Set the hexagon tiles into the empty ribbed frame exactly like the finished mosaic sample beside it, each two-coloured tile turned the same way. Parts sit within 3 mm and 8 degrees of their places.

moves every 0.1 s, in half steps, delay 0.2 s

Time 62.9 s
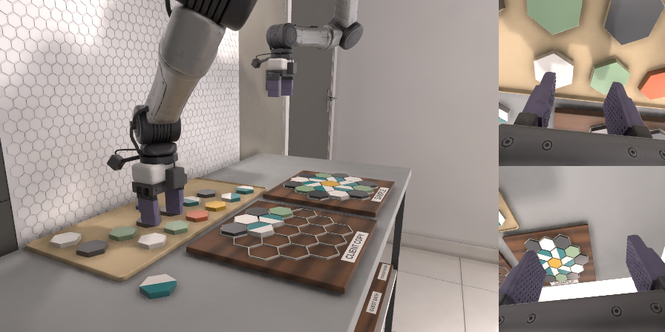C514 R524513550500600500546500589094e586458603 L455566417500600500549500587056e493470362

L441518502
L462512501
L482506499500500500500
hold
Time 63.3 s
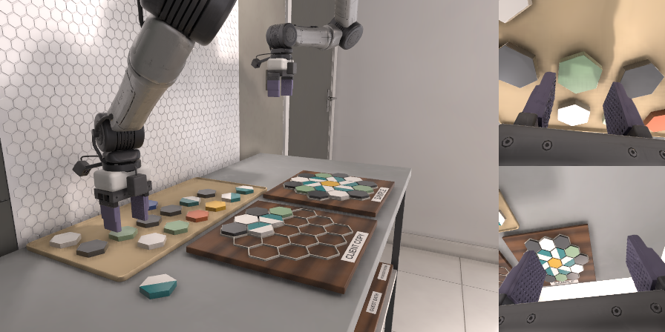C514 R524513550500600500546500589094e586458603 L439570417500600500550500586056e484473370

hold
hold
L502510500
L502520500
L502520502
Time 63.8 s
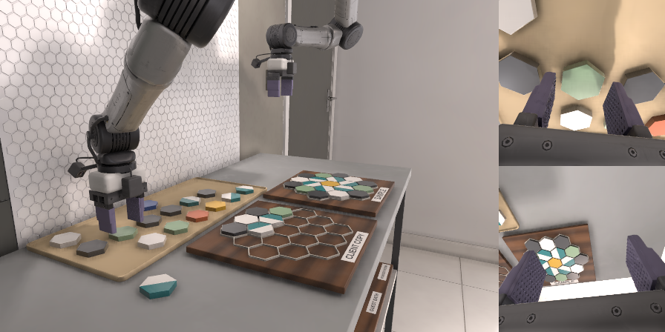C514 R524513550500600500546500589094e586458603 L438570417500600500550500586056e483474371

L500512500
hold
hold
L500502500500500500460
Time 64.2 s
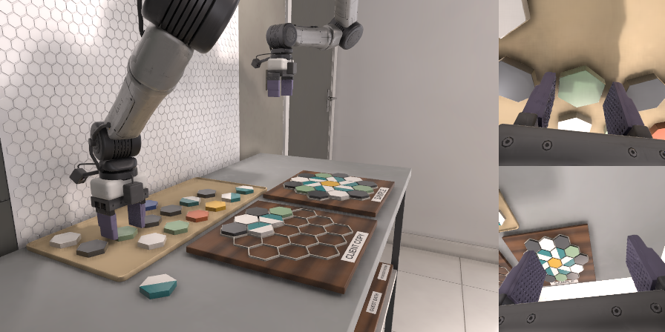C514 R524513550500600500546500589094e586458603 L438574417500600500550500586056e483476373

L500502500500500500460
L500500500500500500460
L500498500500500500460
L500500500500500500490
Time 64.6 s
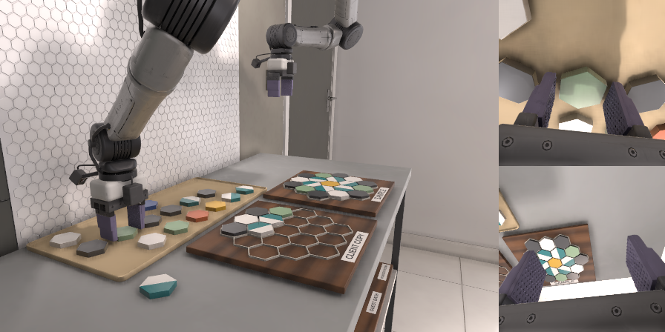C514 R524513550500600500546500589094e586458603 L438574417500600500550500586048e483476373

L500500500500500500490
L500498500500500500490
L502486500
L508472499
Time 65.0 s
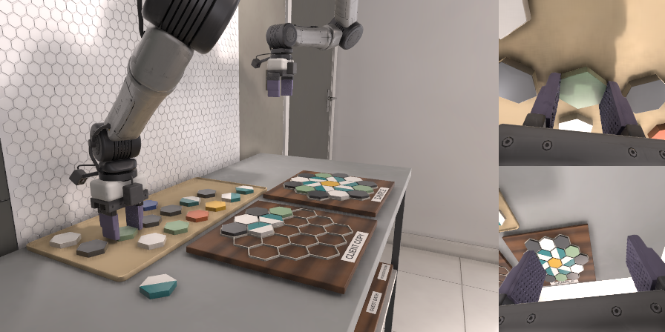C514 R524513550500600500546500589094e586458603 L438574417500600500550500586046e483476373

L527464494
L550464489500498500500
L579468483
L598474479500498500500
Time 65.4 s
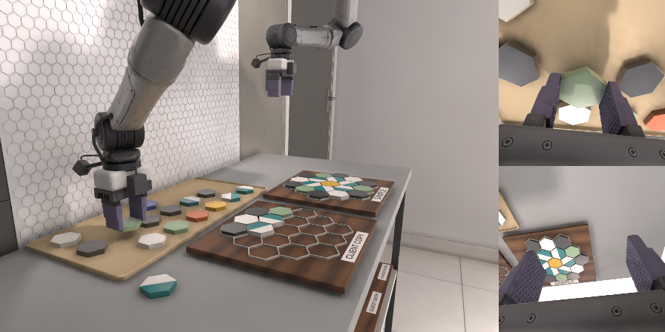C514 R524513550500600500546500589094e586458603 L441568417500600500550500586046e484473369

L606484477500498500500
L608494479502496498500
L608500479
L608502479500498500500
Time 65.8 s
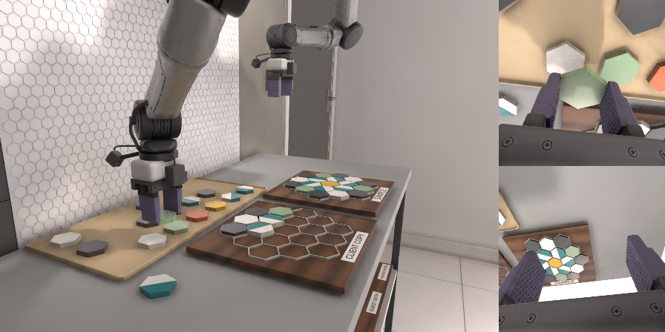C514 R524513550500600500546500589094e586458603 L462563412499600500549501587046e493467359

L608500479500498500500
L606502479500496500500e553480479
L594508481e548486487
L577514485
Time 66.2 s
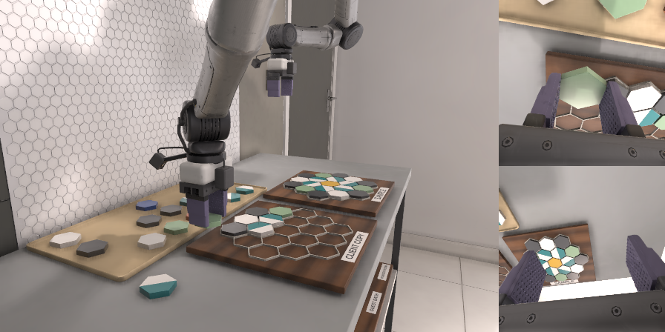C514 R524513550500600500546500589094e586458603 L484563408500600500547500588046e506463353

L554516489
L535512493500498500500
L515506496
hold
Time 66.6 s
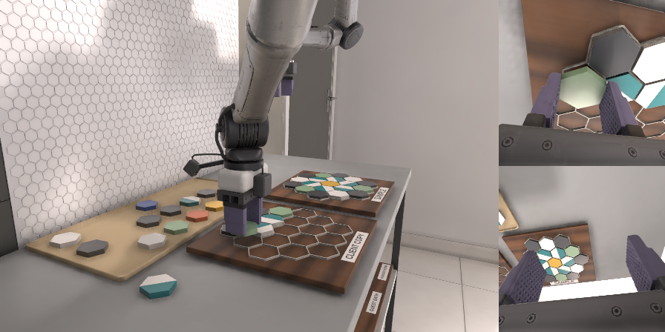C514 R524513550500600500546500589094e586458603 L499566405500600500546500589046e515461351

hold
hold
L500510500
L500518500
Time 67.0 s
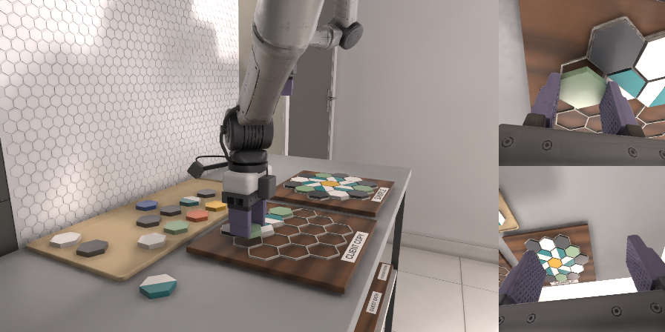C514 R524513550500600500546500589094e586458603 L500567405500600500545500589046e517461351

L500518502
L500512500
hold
L500502500500500500510
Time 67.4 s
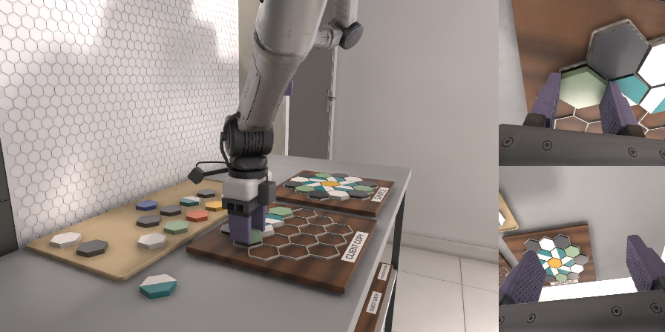C514 R524513550500600500546500589094e586458603 L500570405500600500545500589046e517463353

hold
hold
hold
hold
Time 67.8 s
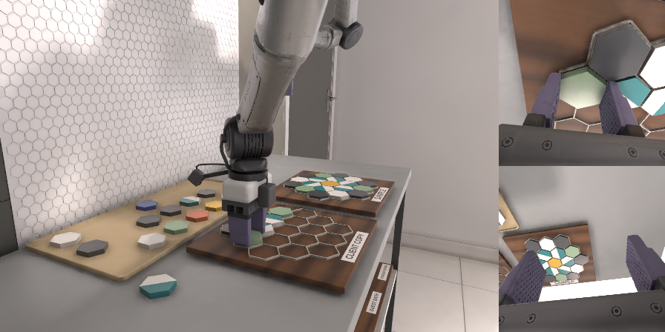C514 R524513550500600500546500589094e586458603 L500570405500600500545500589047e517463353

hold
L500498500
L500488502
L497476506
L491474523
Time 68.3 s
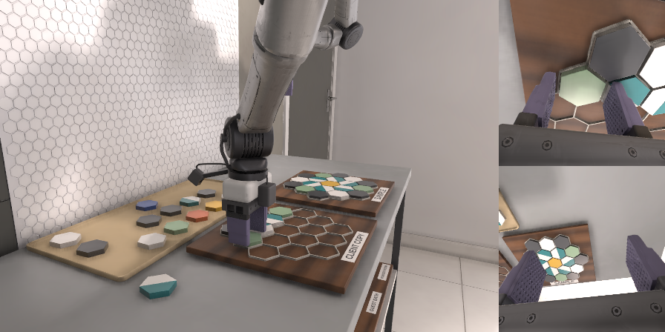C514 R524513550500600500546500589094e586458603 L500570405500600500545500589056e517463353

L483482546500502500500
L473492575
L467498590500502500500
L464500600
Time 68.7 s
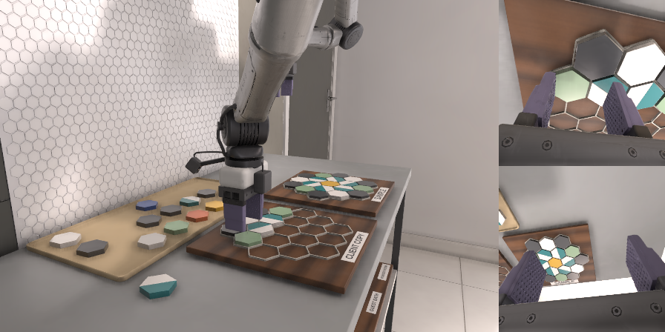C514 R524513550500600500546500589094e586458603 L497565414500600500546500589056e516466355

L464500600500502500500
L464500600500502500500
L466500598500504498500
L464500598
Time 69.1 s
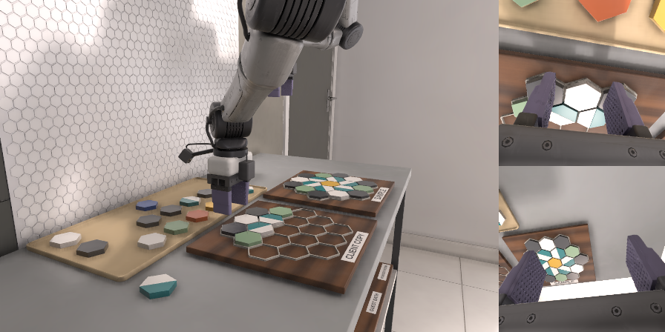C514 R524513550500600500546500589094e586458603 L490565432500600500547500588056e514475365

L464500598500502500500
L464500598
L464500600500502500500
L464504600500504500500
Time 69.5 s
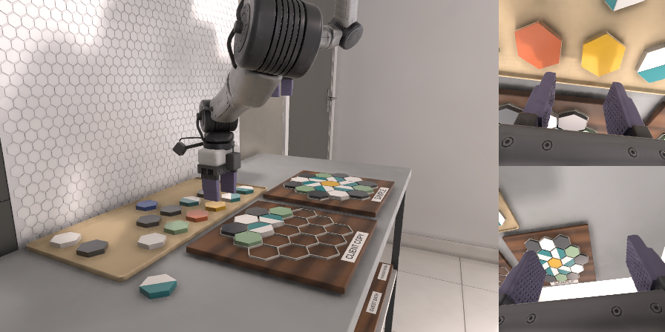C514 R524513550500600500546500589094e586458603 L482566452500600500549500587056e510486380

L464510596
L470516585
L474518571500502500500
L483516550
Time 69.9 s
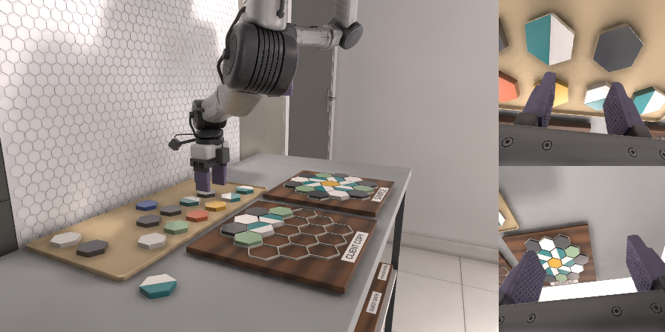C514 R524513550500600500546500589094e586458603 L475567473500600500550500586056e505493399

L487512533
L494508513
hold
hold
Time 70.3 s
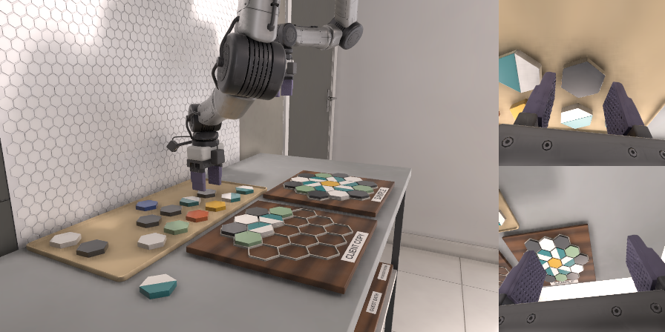C514 R524513550500600500546500589094e586458603 L471570482500600500551500586056e501495412

hold
L500510498
L500518498502502500500
L502518498
L500512500
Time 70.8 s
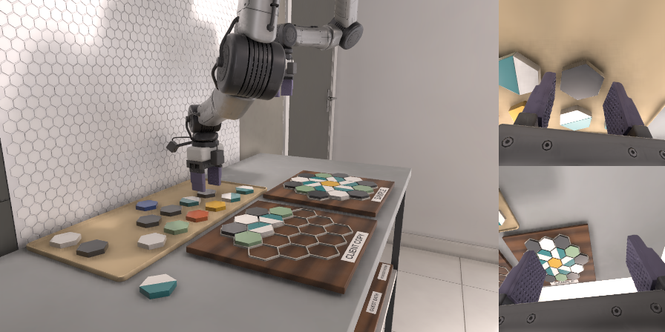C514 R524513550500600500546500589094e586458603 L471571482500600500551500586056e501495412

hold
L500502502
hold
L500500500500500500460
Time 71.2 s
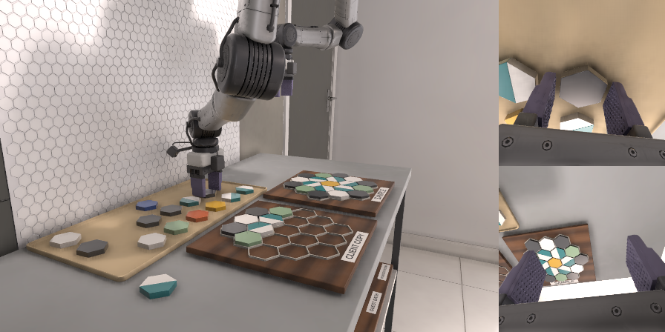C514 R524513550500600500546500589094e586458603 L471574482500600501552499585056e501495413

L500500500500500500460
L500500500500500500460
hold
L500500500500500500460
L500500500500500500460
L500500500498500500490
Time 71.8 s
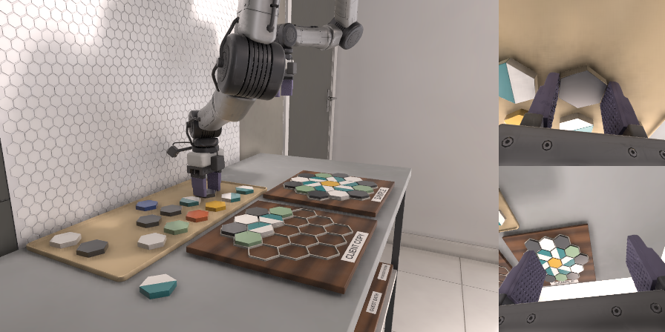C514 R524513550500600500546500589094e586458603 L471574482500600501552499585047e501495413

L500500500498500500490
L500492498500500500490e495500493
L502480498e496498485
L514468490
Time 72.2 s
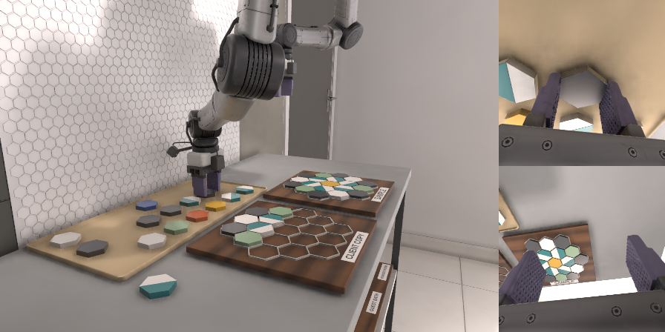C514 R524513550500600500546500589094e586458603 L471574482500600500552500586046e501495413

L531464478500498500500
L554466461
L572470448500498500500
L583478439500498500500
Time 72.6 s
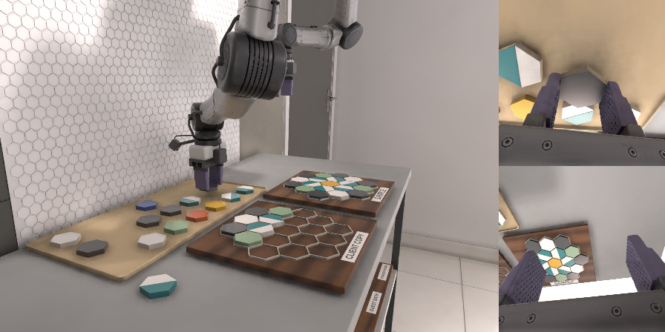C514 R524513550500600500546500589094e586458603 L474568480500600500551500586046e502495408

L586490437500496500500
L586498437
L586502437500496500500e549474438
L586502437e547470440
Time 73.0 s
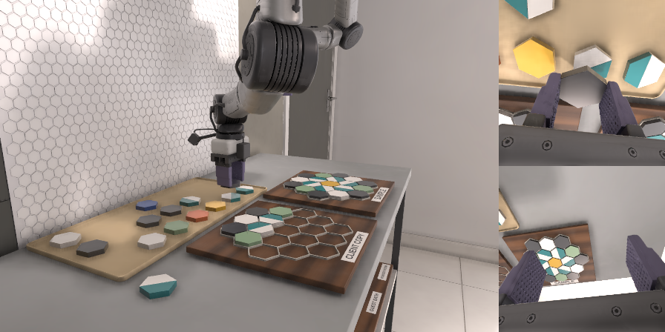C514 R524513550500600500546500589094e586458603 L490563468500600500550500587046e513492394

L588500438500498500500e548468444
L588500438500498500500e548466446
L586500437498496500500
L579504440
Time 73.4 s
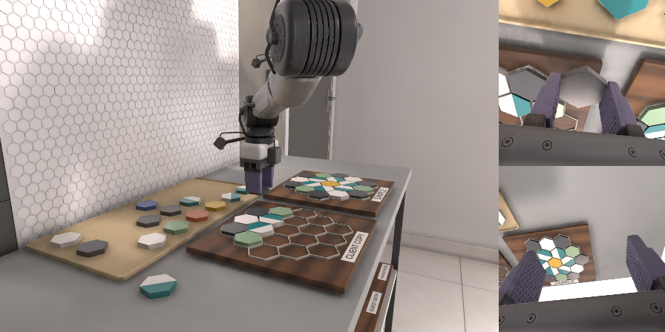C514 R524513550500600500546500589094e586458603 L508564455500600500548500588046e524486381

L570512449500498500500
L552516461
L536514475
L520510487
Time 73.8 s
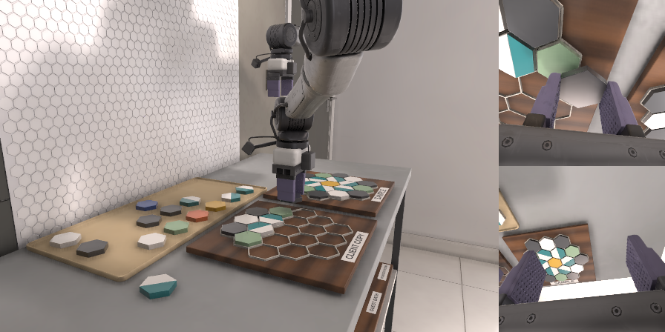C514 R524513550500600500546500589094e586458603 L525565443500600500546500589046e533479373

hold
hold
L500500500500498500500
L500500500
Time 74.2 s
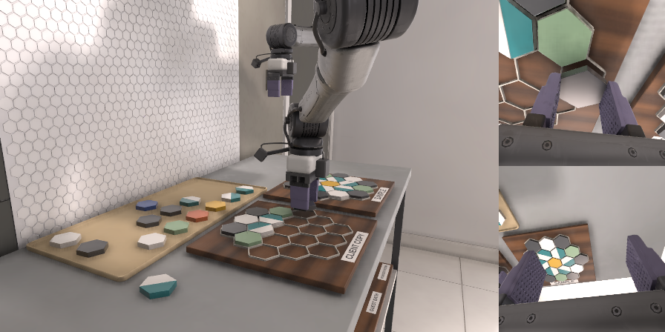C514 R524513550500600500546500589094e586458603 L530567440500600500546500589046e536477371

hold
L500504500
L502514498
L502518498
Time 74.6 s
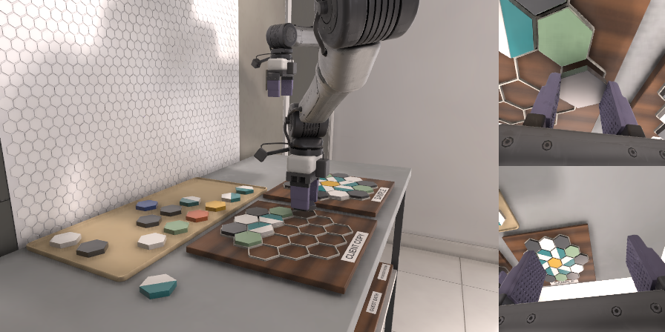C514 R524513550500600500546500589094e586458603 L530567440500600500545500589046e536477371

L500514500
L498508500
L500504500
L500502500500500500510
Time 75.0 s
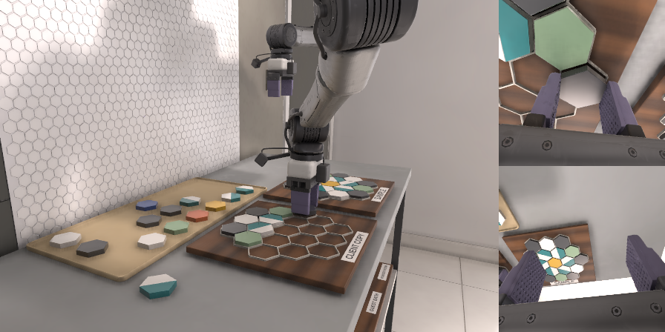C514 R524513550500600500546500589094e586458603 L530570439500600500545500589046e536477372

hold
hold
hold
hold
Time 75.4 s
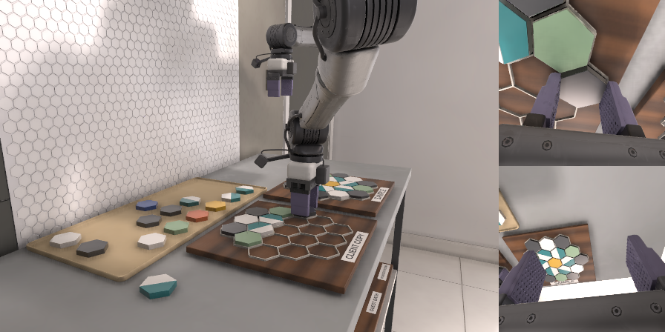C514 R524513550500600500546500589094e586458603 L530570439500600500545500589046e536478372

hold
L500492500
L498480502
L486474510
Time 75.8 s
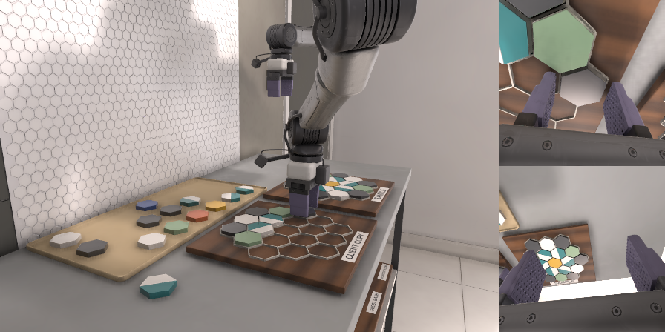C514 R524513550500600500546500589094e586458603 L530570439500600500545500589056e536478373

L468478526
L445488545e466524524
L425496562
L411500570
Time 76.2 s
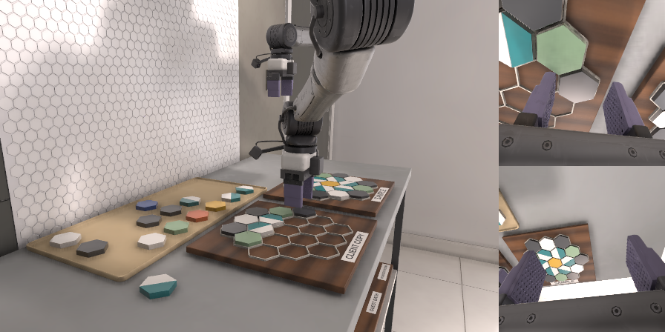C514 R524513550500600500546500589094e586458603 L524566444500600500545500589056e533479374

L411500574
L411502572
L409508572500502500500
L416514567
